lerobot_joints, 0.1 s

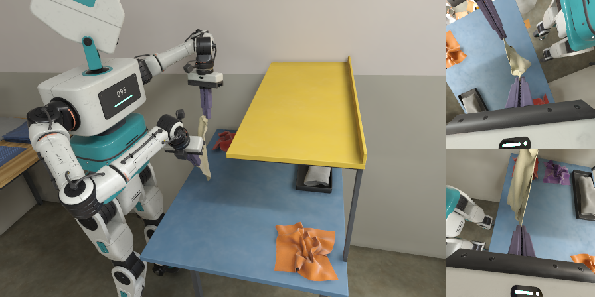R joints 69 34 -70 112 89 -73 -23, 391 15 211, -5 54 -84, 99 10 0, 2. L joints 110 54 -90 119 112 -92 -32, 369 183 314, -2 -13 -99, -99 16 0, 3. Torso joints 409. Base. Camera 887 -815 841, -36 77 -52, 92 37 -9
{"right_j1.pos": 68.9, "right_j2.pos": 34.2, "right_j3.pos": -70.1, "right_j4.pos": 112.1, "right_j5.pos": 88.9, "right_j6.pos": -72.7, "right_j7.pos": -23.0, "right_grip.pos": 1, "left_j1.pos": 109.8, "left_j2.pos": 53.9, "left_j3.pos": -89.9, "left_j4.pos": 118.8, "left_j5.pos": 111.9, "left_j6.pos": -92.0, "left_j7.pos": -32.3, "left_grip.pos": 2, "t1.pos": 408.5, "forward.pos": 0.0, "left.pos": 0.0, "turn_left.pos": 0.0}

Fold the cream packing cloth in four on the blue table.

{"right_j1.pos": 74.2, "right_j2.pos": 31.0, "right_j3.pos": -71.2, "right_j4.pos": 111.2, "right_j5.pos": 89.5, "right_j6.pos": -79.4, "right_j7.pos": -19.0, "right_grip.pos": 0, "left_j1.pos": 109.2, "left_j2.pos": 55.5, "left_j3.pos": -90.1, "left_j4.pos": 119.7, "left_j5.pos": 111.6, "left_j6.pos": -90.7, "left_j7.pos": -28.4, "left_grip.pos": 0, "t1.pos": 408.6, "forward.pos": 0.0, "left.pos": 0.0, "turn_left.pos": 0.0}
